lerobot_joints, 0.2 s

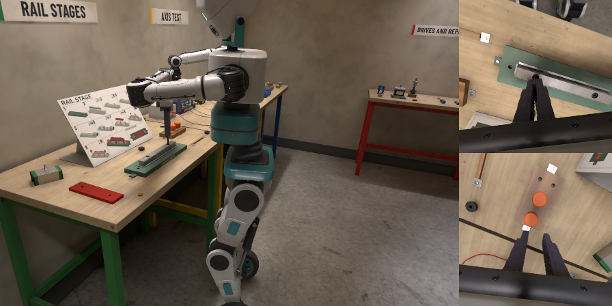R joints 117 76 -123 107 94 -81 118, 405 -415 123, 0 0 -100, 100 0 0, 28. L joints 81 1 -87 96 81 -94 105, 354 -73 102, 0 0 -100, -18 98 0, 5. Torso joints 392. Base. Camera -37 1278 588, 7 -92 -38, -99 -9 5
{"right_j1.pos": 116.5, "right_j2.pos": 76.5, "right_j3.pos": -123.4, "right_j4.pos": 106.8, "right_j5.pos": 93.8, "right_j6.pos": -81.0, "right_j7.pos": 118.4, "right_grip.pos": 22, "left_j1.pos": 80.5, "left_j2.pos": 1.0, "left_j3.pos": -87.3, "left_j4.pos": 95.8, "left_j5.pos": 80.7, "left_j6.pos": -93.5, "left_j7.pos": 104.7, "left_grip.pos": 4, "t1.pos": 392.0, "forward.pos": 0.0, "left.pos": 0.0, "turn_left.pos": 0.0}

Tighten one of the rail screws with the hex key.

{"right_j1.pos": 116.6, "right_j2.pos": 76.4, "right_j3.pos": -123.3, "right_j4.pos": 106.7, "right_j5.pos": 93.9, "right_j6.pos": -81.2, "right_j7.pos": 118.4, "right_grip.pos": 22, "left_j1.pos": 82.1, "left_j2.pos": 1.1, "left_j3.pos": -89.0, "left_j4.pos": 95.8, "left_j5.pos": 82.1, "left_j6.pos": -91.7, "left_j7.pos": 78.1, "left_grip.pos": 0, "t1.pos": 390.8, "forward.pos": 0.0, "left.pos": 0.0, "turn_left.pos": 0.0}
